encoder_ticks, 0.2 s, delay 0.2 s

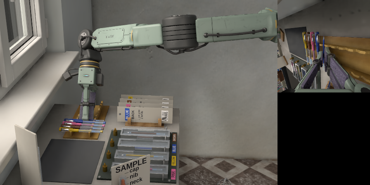R joints -33 90 107 63 107 97 -43, 840 163 27, -11 54 -84, 17 -82 -55, 3. Torso joints 574. Base. Camera 314 1298 633, 27 -88 -39, -96 -30 0
1670,3068,3265,2767,3269,3155,1562,3,574,0,0,2048

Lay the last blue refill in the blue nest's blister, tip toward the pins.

1635,3098,3243,2818,3244,3174,1561,0,574,0,0,2048
